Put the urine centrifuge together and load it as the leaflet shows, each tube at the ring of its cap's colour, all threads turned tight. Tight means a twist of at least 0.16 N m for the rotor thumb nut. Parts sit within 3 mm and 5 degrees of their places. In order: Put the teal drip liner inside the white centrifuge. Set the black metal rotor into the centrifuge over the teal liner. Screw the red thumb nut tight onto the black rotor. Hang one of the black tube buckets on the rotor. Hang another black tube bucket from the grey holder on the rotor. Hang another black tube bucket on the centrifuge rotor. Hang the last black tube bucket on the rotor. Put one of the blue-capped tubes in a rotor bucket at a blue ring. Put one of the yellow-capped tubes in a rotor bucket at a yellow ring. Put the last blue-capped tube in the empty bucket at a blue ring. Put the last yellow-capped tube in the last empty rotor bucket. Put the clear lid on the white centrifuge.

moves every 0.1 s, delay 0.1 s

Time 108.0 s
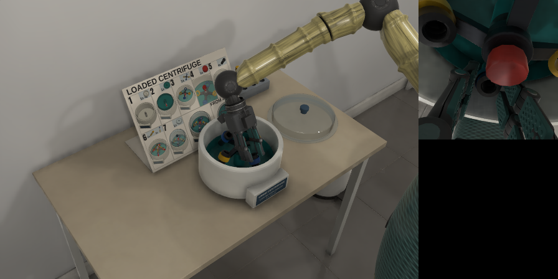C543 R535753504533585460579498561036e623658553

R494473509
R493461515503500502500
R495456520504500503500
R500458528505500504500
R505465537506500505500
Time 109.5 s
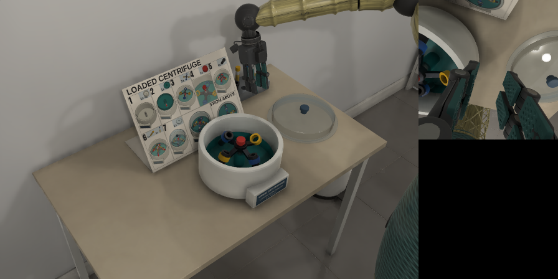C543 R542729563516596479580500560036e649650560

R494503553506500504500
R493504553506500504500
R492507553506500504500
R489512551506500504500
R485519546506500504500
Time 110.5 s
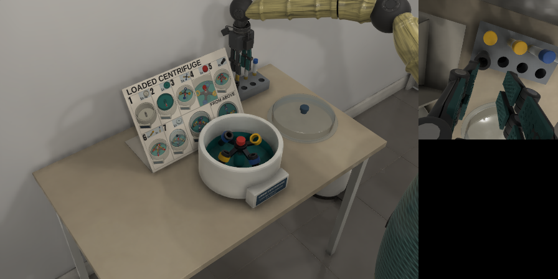C543 R531746611502600497581500559036e637667565

R494510495
hold
R499500499
hold
R500501499
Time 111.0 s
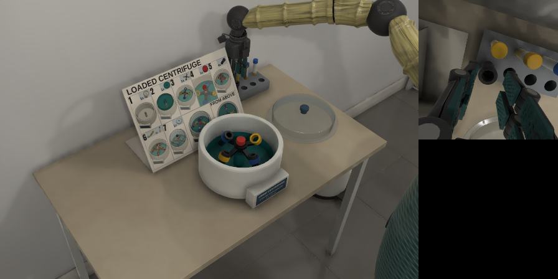C543 R528752610501600500581500559036e636669565

R500510499500501501500
R500518499
R500521499
R500518499
R500510499
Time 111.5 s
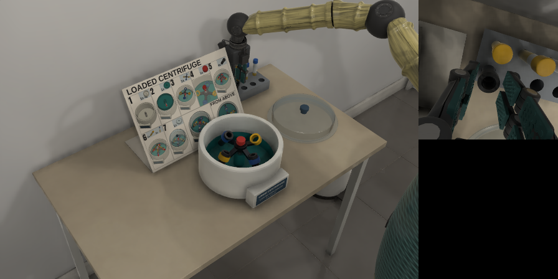C543 R528760610500600500581500558036e636671566

hold
hold
R500499499500500500464
hold
hold
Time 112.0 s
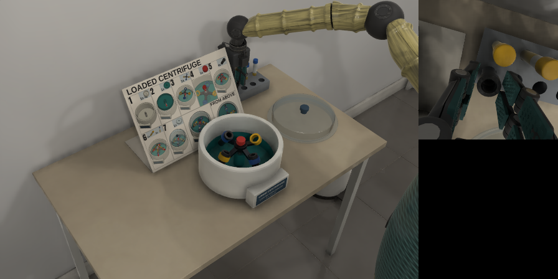C543 R528761610500600500581500558029e635673566

hold
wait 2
R500486500
R500471500
R504458501500495498500
R507454502499490496500
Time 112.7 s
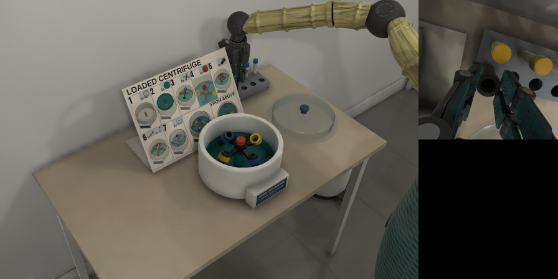C543 R528755610500600500581500558028e636670565

R509456500499486494500
R509462494499483493500
R509468486499482493500
R508473479499483493500
R507478472499483493500
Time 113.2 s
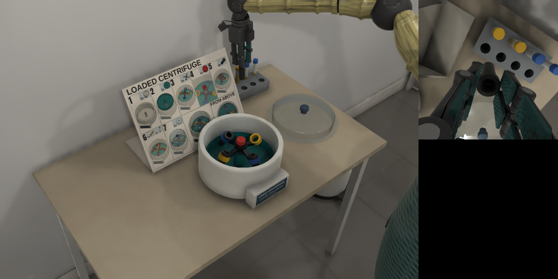C543 R533734608510600499563494578028e637662562

R506483465499482493500
R505487457499482493500
R504491452499483493500
R502495448499483493500e498482489
R502499445499484493500
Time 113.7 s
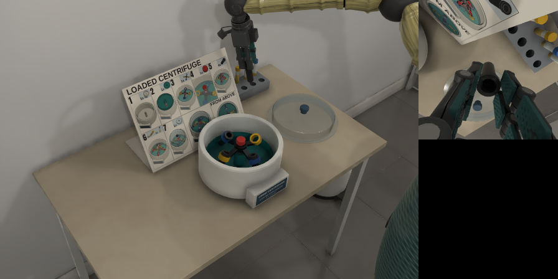C543 R536725588521598504533489594028e639652558

R501499444499484493500
R499499444498484494500
R497499445498484494500
R495500445498484493500
R493499445499484493500
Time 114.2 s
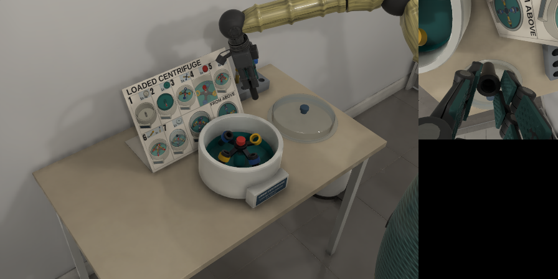C543 R536724558530595511501488599028e635645552

R490499445499484494500
R487498446499484494500
R485499448499484494500
R486504453499483494500
R490510460499483493500
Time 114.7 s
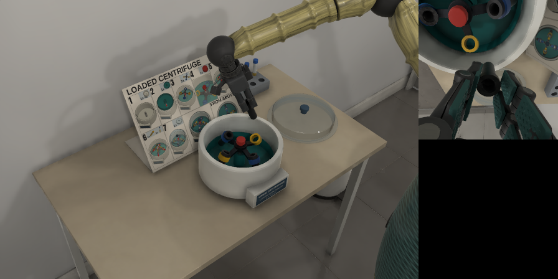C543 R530724529537591520470491595028e621641541

R497518471498484493500
R502523482498485494500
R505522493499488496500
R506516499500492498500
R504509500
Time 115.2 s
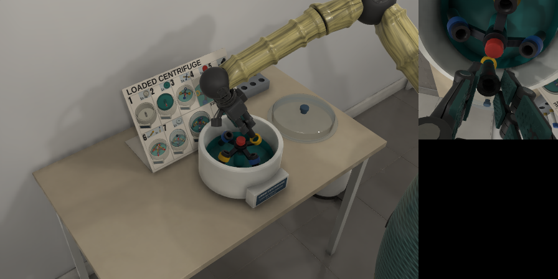C543 R528733516540587530443498582028e611644536

hold
hold
hold
R503503504499500499500
R505507508
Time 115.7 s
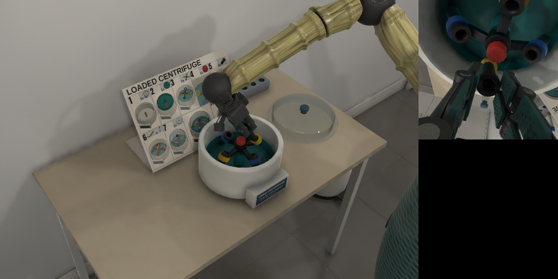C543 R529735516539587531441499580028e611644537

R506510508
R506512505
R508517505
R511522507
R512524509
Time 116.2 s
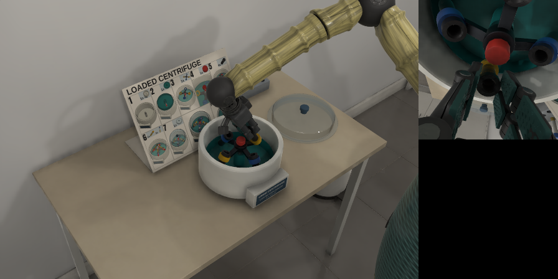C543 R533743520540587530441500580028e613647540

R510522508
R508517505
R506512504
R503506502
hold
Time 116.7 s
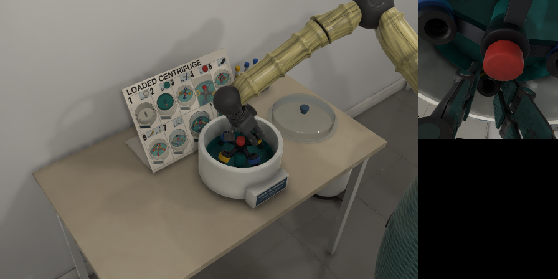C543 R538753523540587530441500580028e615651545

R500500500
hold
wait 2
R500500499500500500510
R500500499500500500508
hold
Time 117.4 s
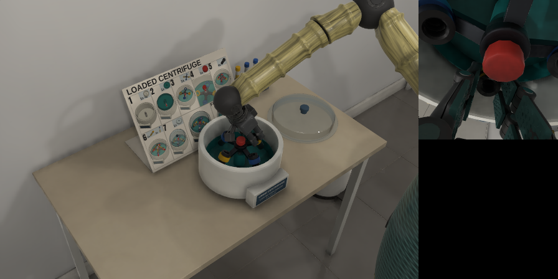C543 R538753523540587530441500580032e615651545

hold
hold
hold
R496488498500502502500
R493477498501505504500
R495473505501509507500
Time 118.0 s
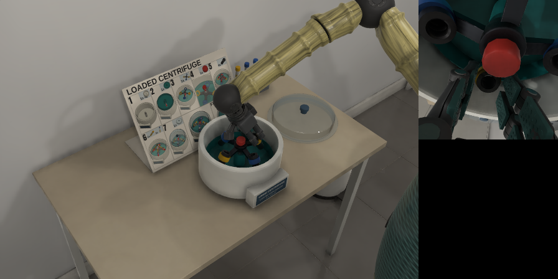C543 R536750523539587529442499582036e615651545

R499476515502512510493
R504482527502514512500
R507488533502515513500
R510493538501515512500
R511495542502514512500
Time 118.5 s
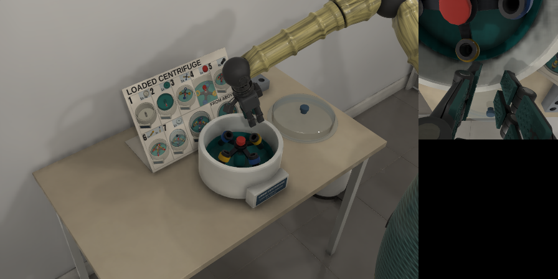C543 R538740535527593524466486593029e628645549

R511498544502514512500
R509498544502515512500
R506498546502515513500
R504498546502514513500e531509516
R504499546502514512500e528510514
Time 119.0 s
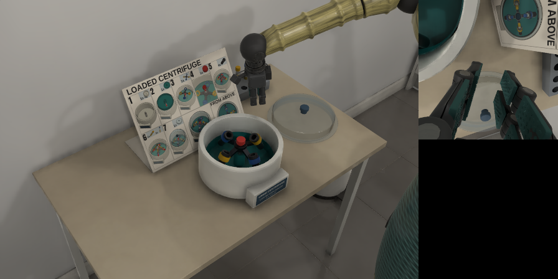C543 R543739559511597522497479598029e648646558

R502499546502515512500e525510512
R500498546503515512500
R499498546503514512500
R498498546502514513500
R497499546502514513500
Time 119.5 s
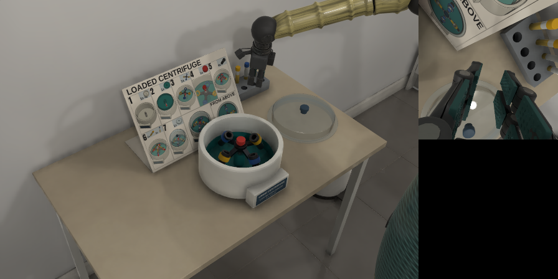C543 R544738585496597524528478593029e661651564

R497499546503515513500
R496499545503515512500
R496499544503514512500
R495500544502514513500
R496503543502514513500
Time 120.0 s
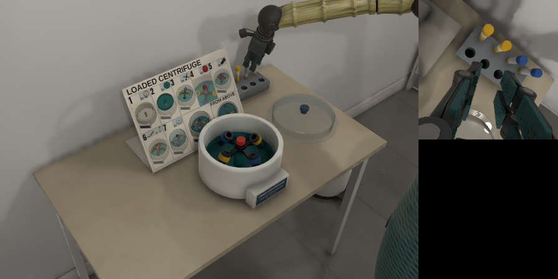C543 R542738610481593531557485581029e667657568

R496505541503515512500
R496507536503514512500
R495509531502513512500
R496510522502510509500
R497510512502507506500
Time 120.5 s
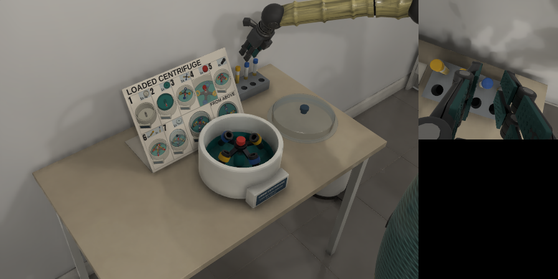C543 R541742630471587540578498562029e668663570

R497506504501504504500
R499502500
R500500499501500500500
hold
hold
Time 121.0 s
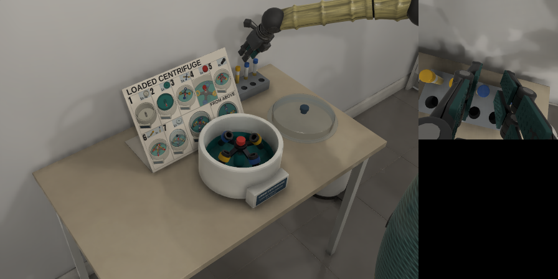C543 R541744633469585543581500558029e668664571

R498510501
R497520503499500500500
R496524504
R497518504500500500500
R498509501
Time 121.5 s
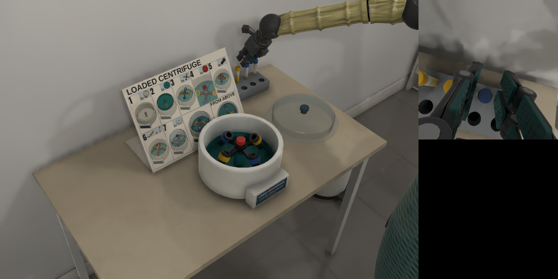C543 R539752634470585542581500558029e665667572

hold
R500500499
R501500500500500500486
hold
hold
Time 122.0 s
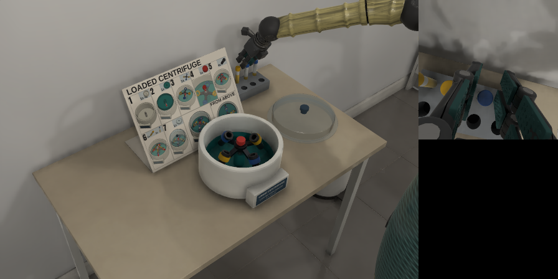C543 R539754635469585542581500558024e664669572

R499499499
hold
R500499499500500500495
hold
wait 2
R499487500
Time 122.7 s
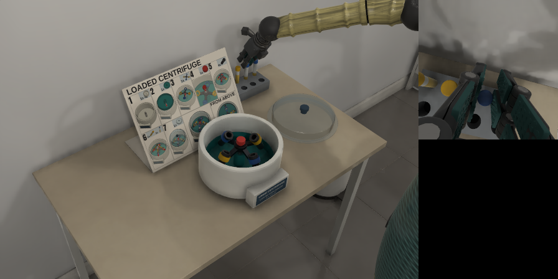C543 R539754634469585542581500558019e664669572

R500472499
R501457495502500501500
R501451489503500502500
R501453478504500503500
R500460468505500503500
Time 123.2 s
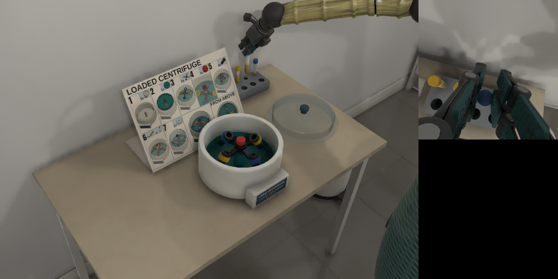C543 R539735631467583545581500558019e668662570

R499467459505500503500
R498473454505500504500
R497479452504500504500
R497483450504500503500
R497487449504499503500e503485491
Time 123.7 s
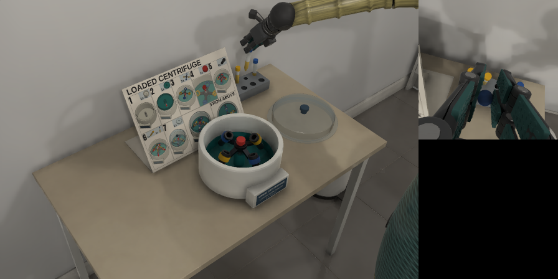C543 R539720608462576553581500558019e676649564

R496490447504499503500e501487492
R496492447504500503500
R496494447504500503500
R496496447504500503500
R496497447503500503500
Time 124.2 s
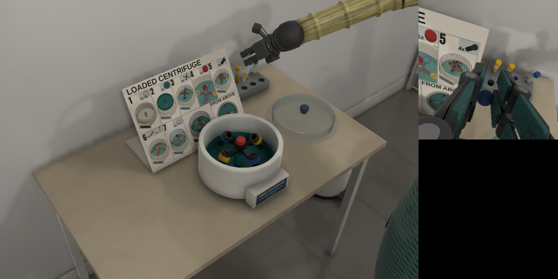C543 R536715579457569559581500559019e675640559

R496497448503500503500
R496498447504499503500
R495499447504499502500
R495501447504500502500
R494502447504500503500
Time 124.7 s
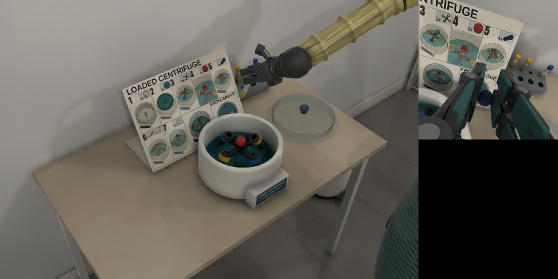C543 R534714551453562563580500560019e666632552

R494503447504500504500
R494505447504500504500
R493509449505499503500
R492514455505499503500
R492518463504500504500
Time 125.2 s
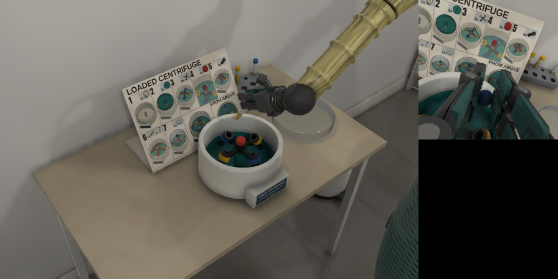C543 R530717523449553568580500560019e647625541

R492519478503500503500
R494517492503499502500
R497510499
hold
hold
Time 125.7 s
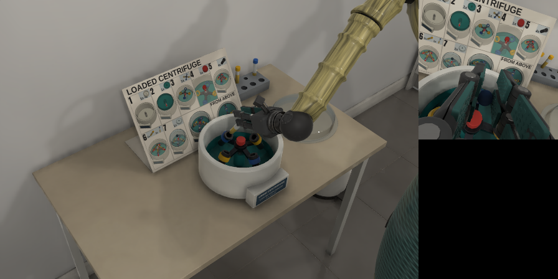C543 R527725515447547570580501560019e632627536

R498505503
R496510505499500500500
R495514506
R495515507
R493520509
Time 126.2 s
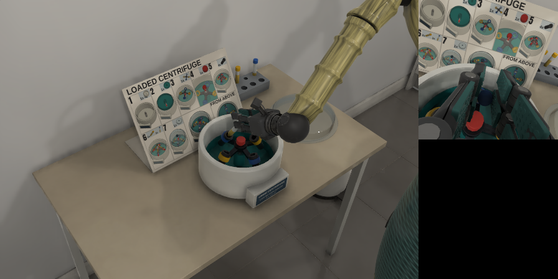C543 R526730517447548570580501560019e630629537

R491525511
R491526512
R492523510
R495517508
R498512507
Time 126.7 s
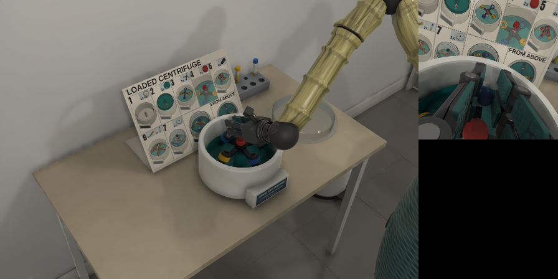C543 R521742523447548570580501560019e624638541

R499507504
hold
hold
hold
hold
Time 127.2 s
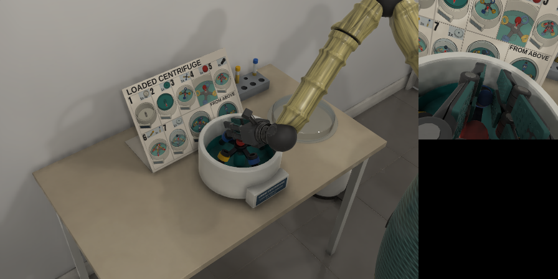C543 R521745524447547570580501560019e622640542

hold
hold
R500500500500500500510
hold
hold
hold
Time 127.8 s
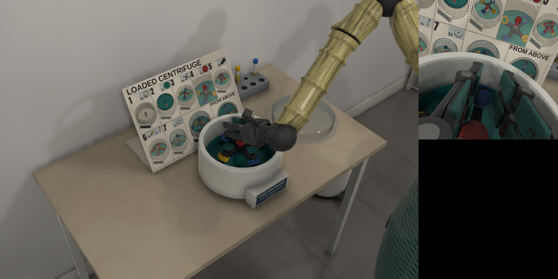C543 R521745524447548570580501560029e622640542

hold
hold
R505489495500500499500
R510477492499499498500
R516468503498497497500
R519465520496496496500
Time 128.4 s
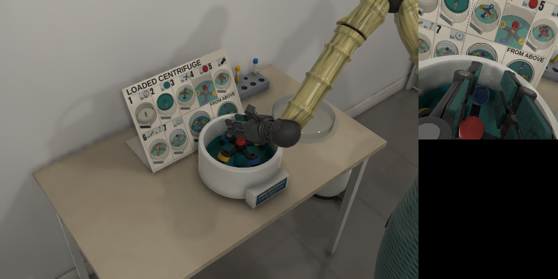C543 R524738522447549569579500561029e626637541

R520469534496495495500
R520476541496495495500
R517481545496496496500e558498516
R514483547497496496500e552501513
R510484549497496496500
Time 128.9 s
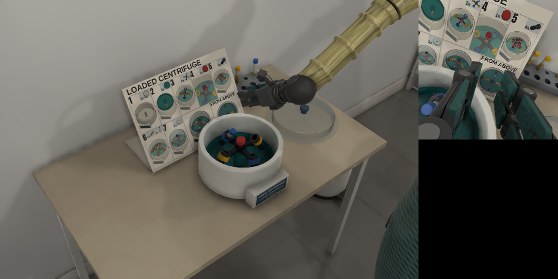C543 R534725543445558560573499568029e657631550

R506485550496496496500
R503486550496496496500
R501487551497496495500
R498488550497496496500
R496489550497496496500
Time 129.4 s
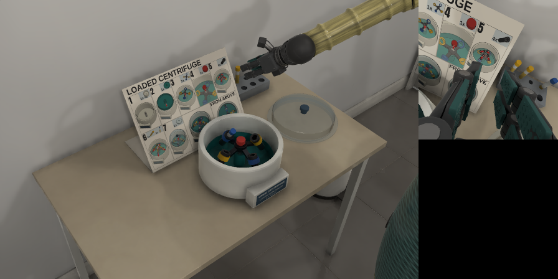C543 R537717570446567551567498574029e677634555

R494490551497496496500
R493493551497496496500
R491500550497496495500
R489508548496495495500
R487518545496495495500
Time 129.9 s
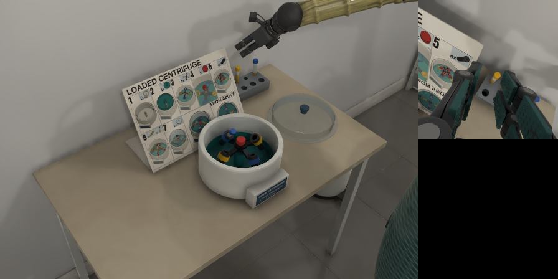C543 R533714598448574542561498579029e678640559

R487527540496495495500
R486536532496494495500
R485542524497494495500
R487543517497495495500
R488540510497496496500
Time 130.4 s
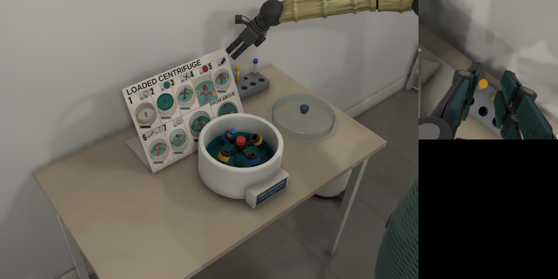C543 R526732617452582530552499585029e667656567

R491531506
R494520503500499499500
R498509500500499499500
hold
hold
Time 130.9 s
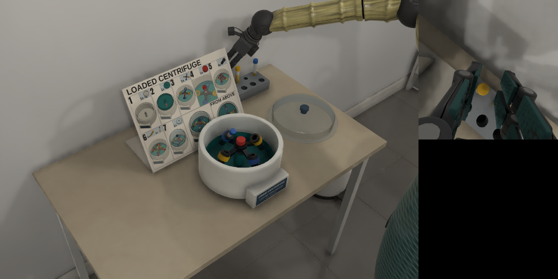C543 R523744619454585526549500587029e659664570

hold
R496509501
R493519502
R492522502
R494518501
R498509500
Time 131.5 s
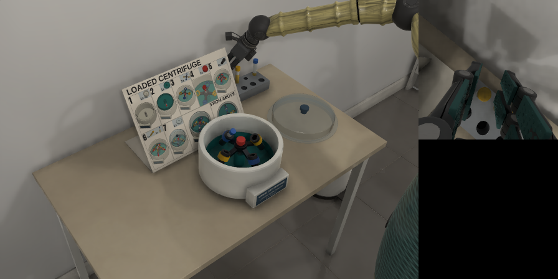C543 R520751620454585526549500587029e656668570

hold
R500499500500500501500
R500499500500500501486
hold
hold
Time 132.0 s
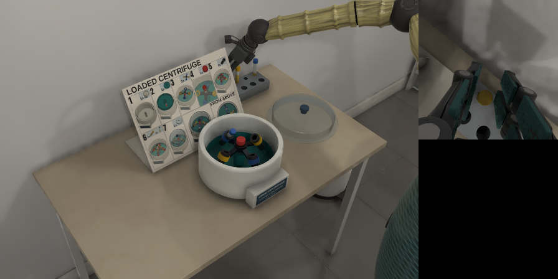C543 R520753621454585526549500587029e655669571

hold
hold
R499500499500500500495
hold
hold
hold
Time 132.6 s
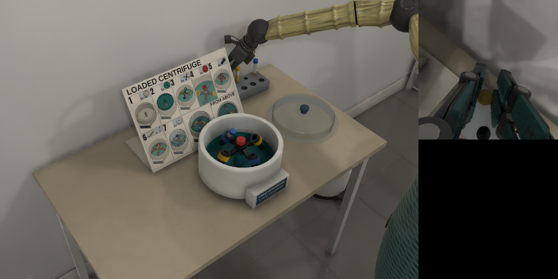C543 R520753620454585526549500587019e655669571

R500485499
R500469499500499500500
R502454499500497501500
R504447498500494503500
R505445497500491504500
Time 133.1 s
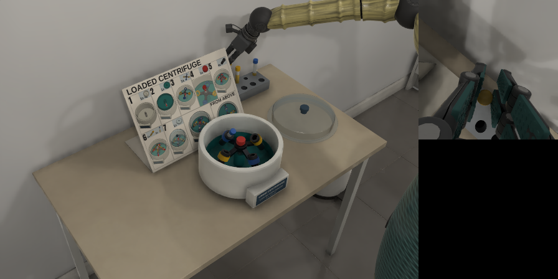C543 R520739620452584525547501589019e658666570

R506445495499490505500
R507445490499489506500
R508445486500488506500
R510448481500487506500
R511453475499486507500
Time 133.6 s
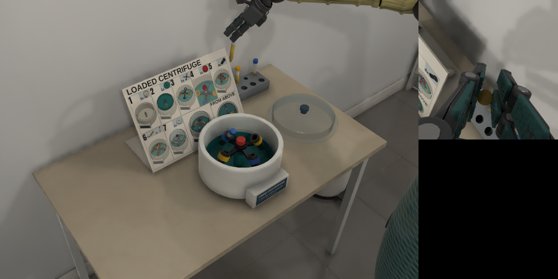C543 R524709615439578514527504596019e672663571

R513460466499485507500
R515469458499485507500
R516482451499486507500
R516493447499487506500
R515503445499488505500
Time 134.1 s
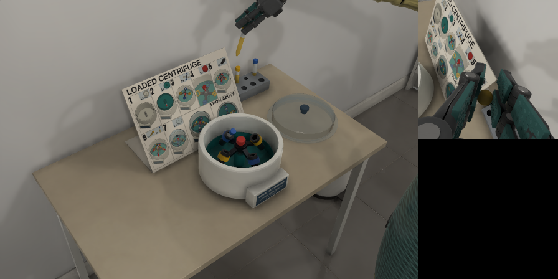C543 R532692594428570496501506600019e688665572

R513508444499489505500
R512510444499489505500
R511511444499489505500
R508512443499489505500
R505512443499489504500
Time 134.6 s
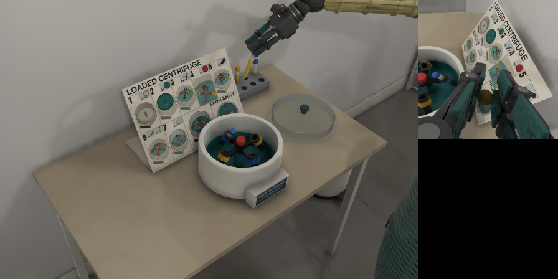C543 R539696564424562481481505598019e700671572

R501513443499488504500
R498515443499488505500
R493517445499489505500
R489520447499489505500
R485527450499488506500
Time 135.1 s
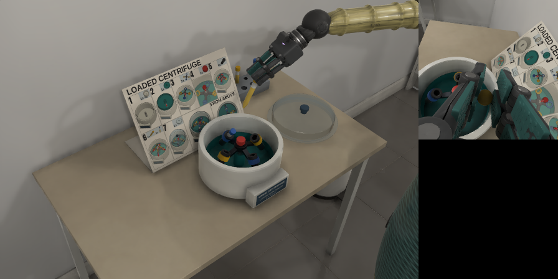C543 R537703535424556466461503592019e700675574

R484533456499488506500
R483538467498489505500
R484538475499491505500
R487532484499493504500
R491522491499495502500
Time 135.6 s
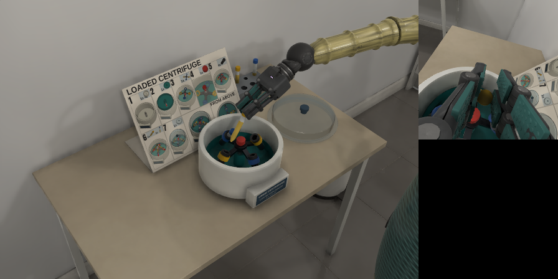C543 R529721516427548451444499583019e686686578

R495510496
hold
R500500499
hold
hold
